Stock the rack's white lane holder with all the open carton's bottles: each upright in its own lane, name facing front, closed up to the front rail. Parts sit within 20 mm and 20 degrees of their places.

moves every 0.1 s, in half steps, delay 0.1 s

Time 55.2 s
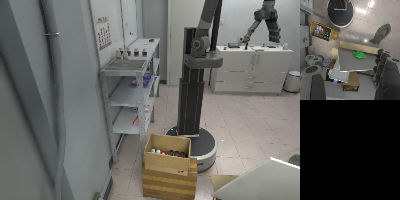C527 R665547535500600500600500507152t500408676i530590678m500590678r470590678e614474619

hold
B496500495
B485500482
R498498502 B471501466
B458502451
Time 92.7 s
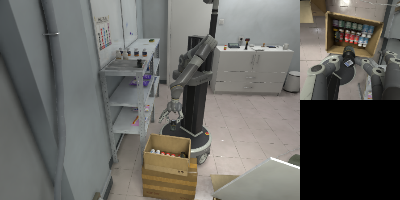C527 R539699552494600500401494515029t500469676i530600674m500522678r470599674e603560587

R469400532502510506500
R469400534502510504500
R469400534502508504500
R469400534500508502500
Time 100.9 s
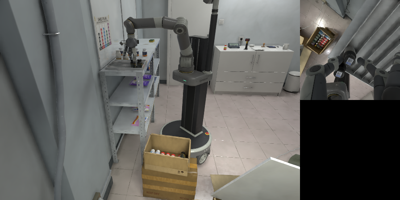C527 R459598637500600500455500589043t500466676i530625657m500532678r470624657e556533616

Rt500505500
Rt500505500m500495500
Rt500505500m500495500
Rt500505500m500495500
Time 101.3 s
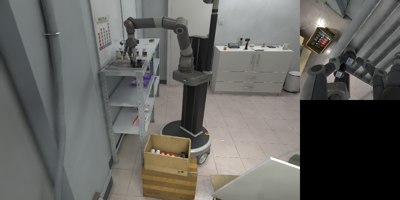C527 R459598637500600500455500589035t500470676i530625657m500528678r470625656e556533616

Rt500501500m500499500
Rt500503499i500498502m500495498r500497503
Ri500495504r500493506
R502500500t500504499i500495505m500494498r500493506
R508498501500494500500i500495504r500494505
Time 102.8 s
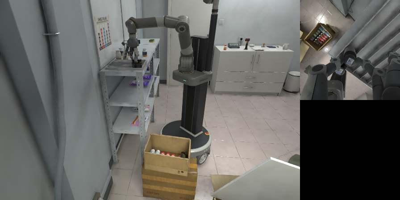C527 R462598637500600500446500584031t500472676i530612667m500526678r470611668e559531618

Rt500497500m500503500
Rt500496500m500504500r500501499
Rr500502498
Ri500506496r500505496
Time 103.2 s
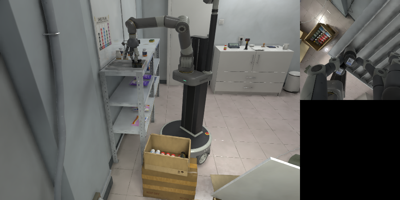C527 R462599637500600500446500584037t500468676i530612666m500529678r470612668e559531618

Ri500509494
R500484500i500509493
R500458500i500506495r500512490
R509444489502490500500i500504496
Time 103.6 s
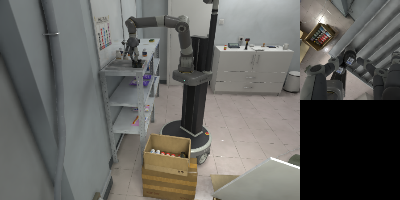C527 R462596636500600500446500584040t500467676i530621660m500530678r470614666e560531619

R525446466502474502500
R541462443504460502500i500502498e553480518
R552486428506448502500r500505496e564488501
R557502416506440502500e568490501
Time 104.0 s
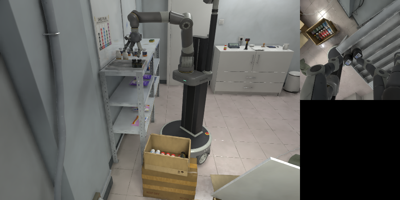C527 R468586628497600502429497570040t500467676i530624657m500530678r470621660e567527623

R561504413508436503500r500503497e567488513
R565504413508436503500r500501499e563490521
R567510411510434501500
R565518411510432501500
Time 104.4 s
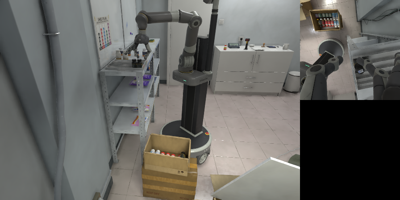C527 R482587609492600505404491528040t500467676i530625657m500530678r470625657e582524625

R561532413510432499500
R559546418512432499500
R554558422512432499500
R554568426514434499500
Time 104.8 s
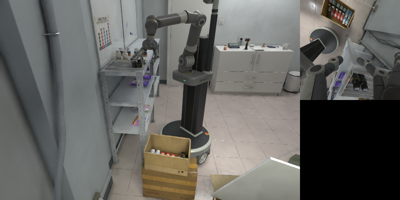C527 R496596590488599510404491474040t500467676i530625657m500530678r470625657e591523629

R549576434514434499500
R543582439514432497500
R536590449514434497500e506512472
R530598456514434497500e507516464
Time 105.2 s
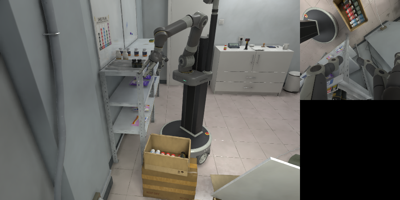C527 R506613576484598514429499429040t500467676i530625657m500530678r470625657e593525627

R529604460516434495500e503520462
R527606464516434495500e499524458
R525606464516434495500e502528454
R525606464519434493500e500532450
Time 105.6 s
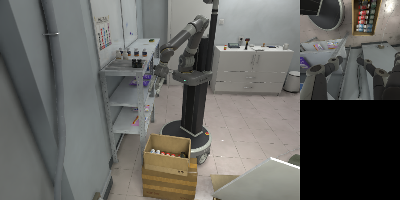C527 R512636567479596518473512404040t500467676i530625657m500530678r470625657e594530617

R525606464519434493500e498538446
R525608462519436493500
R527610462521436492500
R529614462521436490500
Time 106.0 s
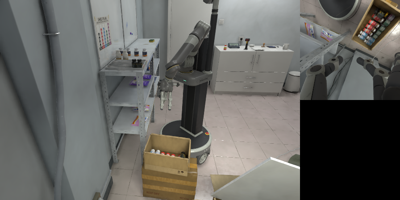C527 R518660559474594522523528407040t500467676i530625657m500530678r470625657e594539604

R529618462523436490500e495564437
R529618460523436490500e499574436
R529618458523436490500
R529618460523438488500
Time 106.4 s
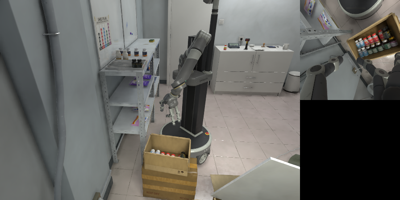C527 R525685550469591527566541436040t500467676i530625657m500530678r470625657e592553590

R529620462525438488500
R529620460527438486500
R529618460525440486500e496602456
R527616464523446488500
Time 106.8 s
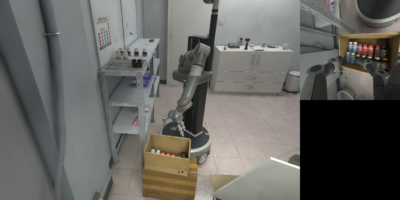C527 R532712541465589530590541483040t500467676i530625657m500530678r470625657e590573578

R522612474519458491500
R511606483511472493500
R505598492504486496500
R500590496
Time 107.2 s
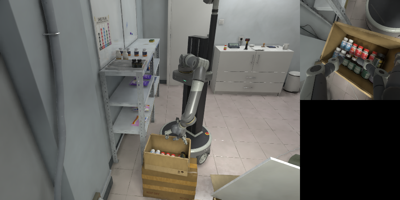C527 R536736536462587532592535514040t500467676i530625657m500530678r470625657e589597571

R500588498
R502582498
R516564497
R527542494e512538503
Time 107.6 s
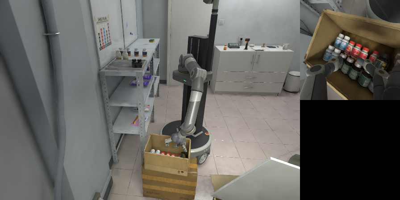C527 R537755536462586532592536515040t500467676i530625657m500530678r470625657e586615569

R521520494e514518503
Re504504500
hold
Rr500502498
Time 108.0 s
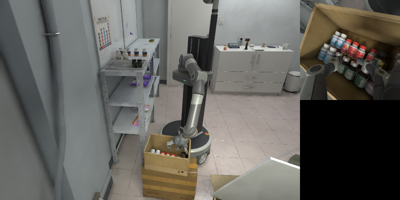C527 R540759535461587532592536514040t500467676i530625657m500530678r470623658e588620570

R500504500
R500526500r500503497
R500548500
R502550502
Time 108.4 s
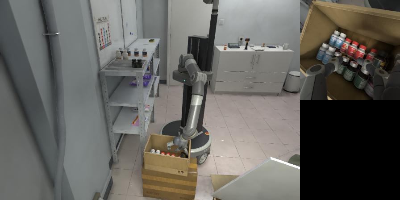C527 R540762535462587532592536514040t500467676i530625657m500530678r470623658e587623570

R500540500r500504497
R496528502
R488522503r500504496
R475510506r500503497
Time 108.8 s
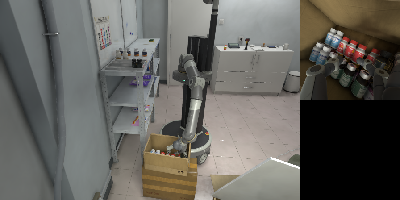C527 R539771535462587532592536514040t500467676i530625657m500530678r470625656e585632571

R465502509r500500499
R465498509r500498502
R467500507r500499502
R467500509500500500500r500495505
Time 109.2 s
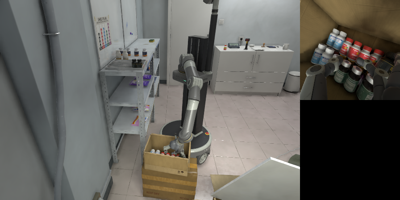C527 R533771536462587531593535514040t500467676i530625657m500530678r470630652e582633571

R469496512r500494506
R477474508r500491508e504474496
R490452501500500502500r500501499
R498442500r500504496
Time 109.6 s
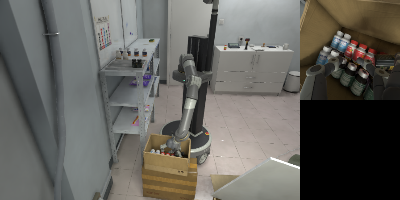C527 R527767538462587531593535514040t500467676i530625657m500530678r470621661e579630570

R500450502r500503497
R500470500r500505496
hold
hold
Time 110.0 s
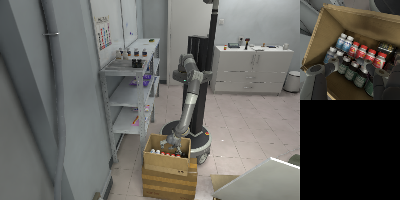C527 R527759538462587531593535514040t500467676i530625657m500530678r470621660e581619569

Rr500503497
R500492500t500501500m500499500
R500468500
R500438500t500502499m500498499r500502498
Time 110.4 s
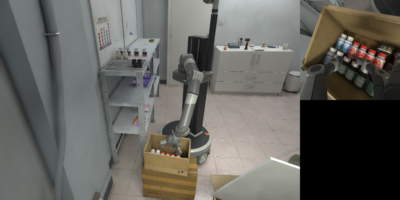C527 R527758538462587531593535514040t500467676i530625657m500530678r470623659e581619569

R500412500t500504499i500496504m500495499r500500499
R500406500498506502500t500502500i500501500m500499500r500504496
R502430498488524505500e516438505
R504462496479540508500i500501499r500503497e520464506
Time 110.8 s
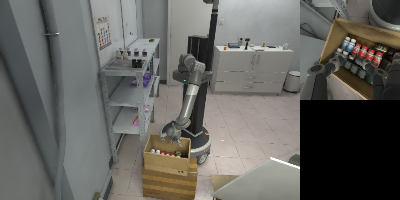C527 R527740538462588530593536509034t500470676i530624657m500527678r470620661e582603569

R504486494475548512500r500503497
R506498494473552512500i500501499r500503497
R506502494473552510500i500502498r500503497
R504502496473550510500
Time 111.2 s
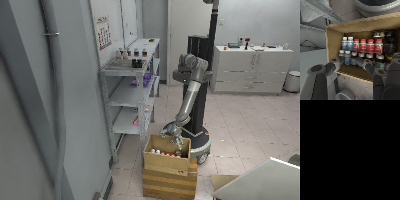C527 R529737537466590526585542468035t500470676i530623659m500528678r470620662e586597570

R506502494473550508500r500503497
R506500494473552508500r500503497
R504502494473552506500r500503497
R506502494473552506500i500503497r500503497
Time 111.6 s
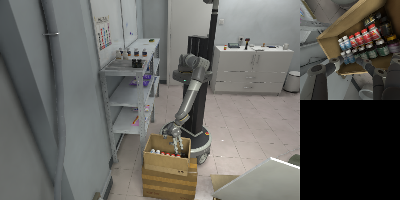C527 R530737535469593520562536430035t500470676i530623659m500528678r470617664e589596571

R504502496476552504500r500504496e514500501
R506502494476552504500
R504502494476554504500r500506495
R506502496476554502500
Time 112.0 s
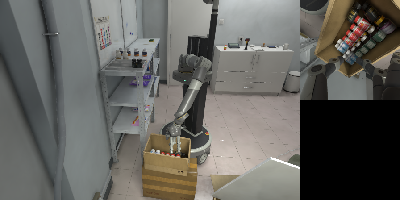C527 R531738534472595514526521406035t500470676i530622659m500528678r470615665e592596571

R506502496478554500500
R504502494478552500500r500505496
R504502494478554500500r500505496
R506502494478554498500r500505496
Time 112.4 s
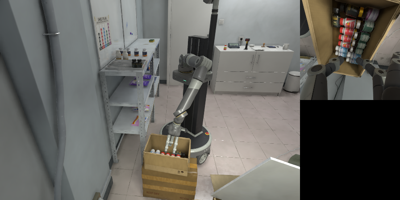C527 R533739533475597509490506401035t500470676i530622659m500528678r470618663e593595571

R506502496478554498500r500504496
R506504496478554498500r500503497e508500501
R506502494480554496500
R506502494480554494500
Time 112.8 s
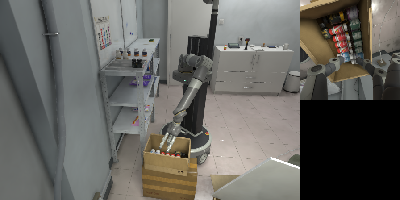C527 R534739531479598501445489417035t500470676i530622659m500528678r470624658e595595572

R504502494480554494500
R504502494480556494500
R506502494483556493500
R506502496483554491500e500500500
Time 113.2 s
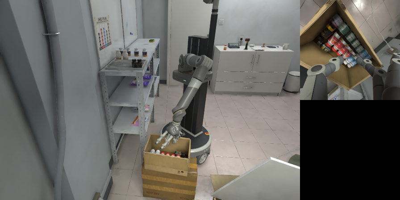C527 R536740530483598495415483450035t500470676i530622659m500528678r470624657e595594572

R504502494483554491500
R506502494483554491500
R506502494485554491500
R506508496485554489500
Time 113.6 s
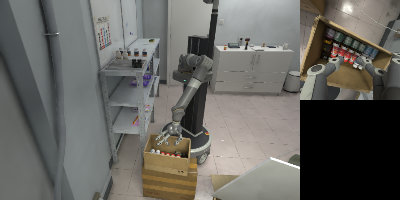C527 R537740529486598490402485486035t500470676i530622659m500528678r470624657e595594572

R506530496487546489500
R502554496491534493500
R500574498494518496500
R502582498
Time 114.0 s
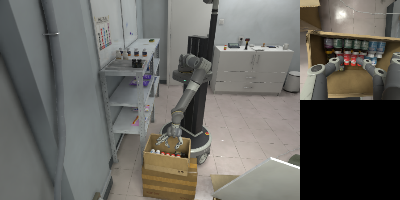C527 R538749528489598485403492524035t500470676i530622659m500528678r470625657e592598571

R498574500e486562495
R500558500e494552498
R500530500e496524500
Re498504498
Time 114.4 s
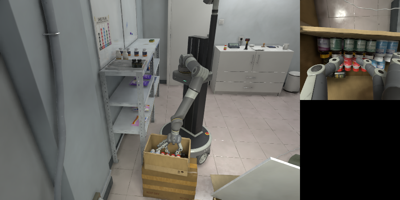C527 R538764528489598485403493524035t500470676i530622659m500528678r470625657e589612569

hold
hold
R500522500
R500542502
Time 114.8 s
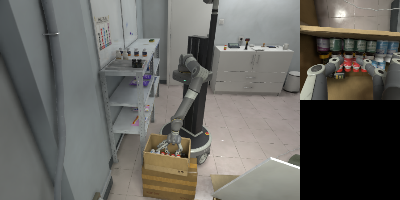C527 R538764528489598484403493524035t500470676i530622659m500528678r470625657e589612569

R498550504
R498544500
R500534500
R500524500
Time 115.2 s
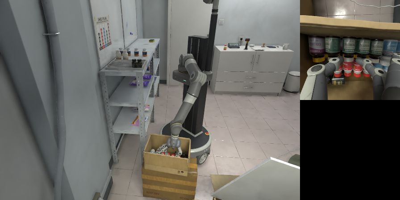C527 R538775528489598485403493524035t500470676i530622659m500528678r470625657e586621569

R500520500
R500522502
R498514500m500505502
Rt500499500m500507502
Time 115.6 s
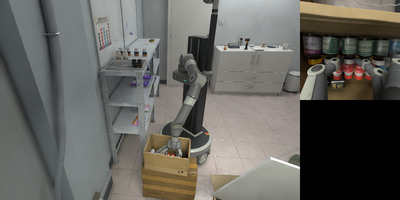C527 R538778528489598484403493524029t500470676i530622659m500523676r470625657e586625570

R496504500500500500500m500508502
Rt500498500m500509502
Rm500510502
Rm500511503
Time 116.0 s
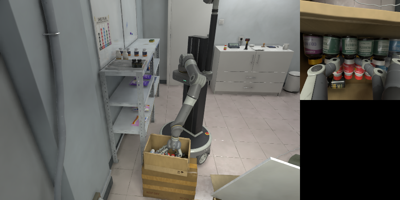C527 R538778528489598484403493524029t500471675i530622659m500524677r470625657e586626570

Rt500497500m500512503
Rt500497501m500512503
Rt500496501m500513503
Rm500514503
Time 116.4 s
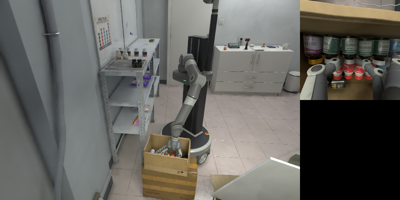C527 R538778528489598484403493524030t500471675i530622659m500524677r470625657e586626570

Rm500515503
Rt500495501
Rm500516503
Rm500516504
Rt500496502i500502498m500513504
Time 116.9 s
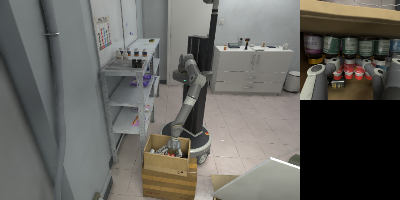C527 R538778528489598484403493524030t500471675i530622659m500525677r470625657e586626570

Rt500502501m500500502
Rt500503501m500502501
Rt500505500m500502500
Rt500502499m500497499r500499501
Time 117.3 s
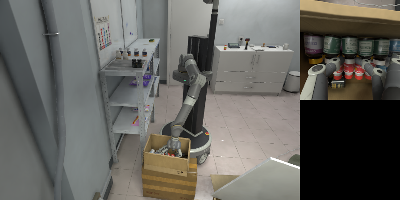C527 R538778528489598484403493524029t500472676i530621660m500524678r470625657e586626570

Rt500502499i500499500m500496499r500494505
R498504502i500498502r500493506
R502504506i500498502r500492506
R505500516r500492506
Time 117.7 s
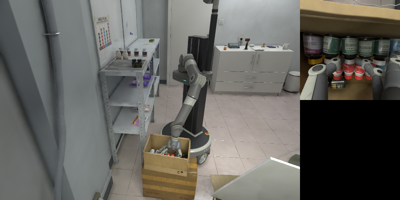C527 R538778528489598484403493524028t500472676i530618663m500523677r470620661e586626570

R506498527i500499500r500493505
R508498529t500503499
R504500522t500501500i500501500m500498500r500500499
R503500510500500500500t500499500m500501500r500503497
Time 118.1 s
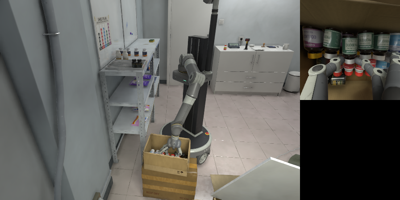C527 R539778533489598484403493524028t500472676i530616664m500524678r470612667e584622569

Rt500498500m500502500r500504497
Rt500497500i500499501m500503500
Rt500496500i500499501m500504500
Ri500503498m500504500r500504497
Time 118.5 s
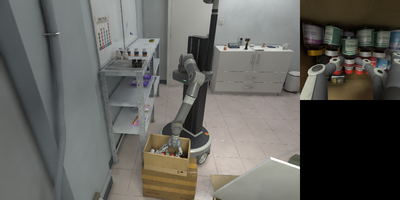C527 R539778534489598484403493524031t500471676i530618663m500526678r470615664e583622569

Ri500505496m500503500r500506495
Ri500506495m500502500r500507495
R500506500r500505496
R500518500r500503498
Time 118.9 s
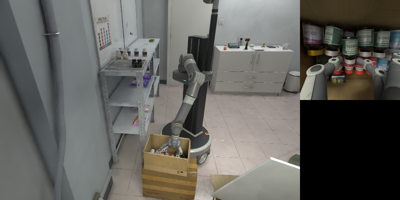C527 R539778534489598484403493524038t500468676i530622660m500530678r470621660e583622569

R500518500i500502498
Rr500501499
R500500500i500501499
Ri500502498
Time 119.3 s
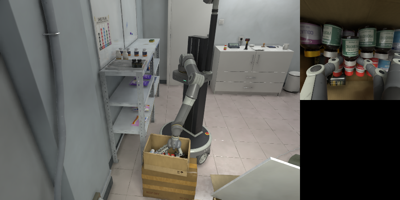C527 R539781534489598484403493524039t500468676i530623658m500530678r470624657e583625570

hold
R500502500
R498504500500498500500
R498504502500494502500
R498502502500494502500
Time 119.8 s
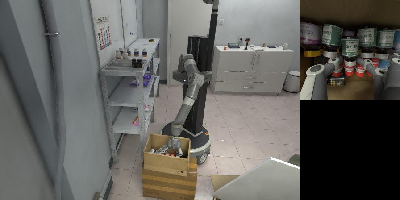C527 R539782534489598484403493524039t500468676i530623659m500530678r470624657e583625570

R500502500
hold
hold
Rt500501500i500502498m500499500
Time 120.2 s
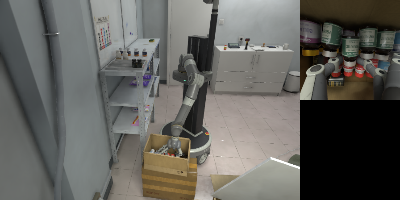C527 R539782534488598484403492521039t500468676i530623659m500530678r470624657e583625570

Rt500506500m500495500
hold
Rt500506500m500495500
Rt500501499m500498499
Rt500503499i500500499m500495499r500496504
Ri500498502r500493506
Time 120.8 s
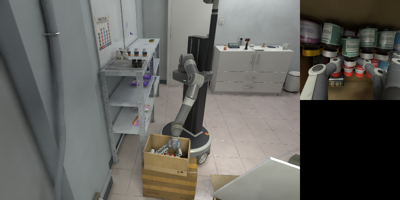C527 R539782534488598484403492521032t500472676i530622660m500527678r470624657e583625570

R500486498502500498500t500504499i500497502m500494499r500493506
R500464496506500496500i500499501
R499454490510500495500i500499500r500495504e530482498
R497460488519500491500
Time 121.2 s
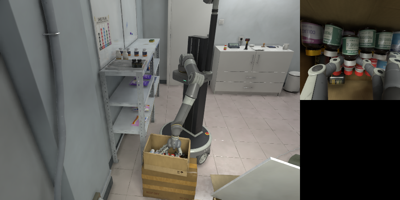C527 R539778533490598486402493521031t500472676i530616665m500526678r470618663e583622569

R495464484525500490500
R493462481529500490500i500495503
R493452481531500488500
R494434475531500488500
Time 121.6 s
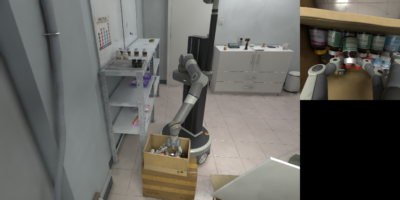C527 R539770530496600502402496520031t500472676i530615664m500526678r470614666e589625570

R492416475525500490500
R494404479510500495500
R497398488496500500500e522418496
R500398496484500501500e540394503
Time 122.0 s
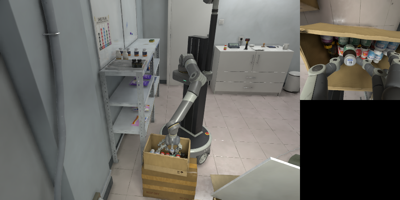C527 R537753526503598518402499520031t500472676i530611667m500526678r470614666e586621569

R502402502476500502500
R500420504480500504500
R502444504486500503500
R500472500
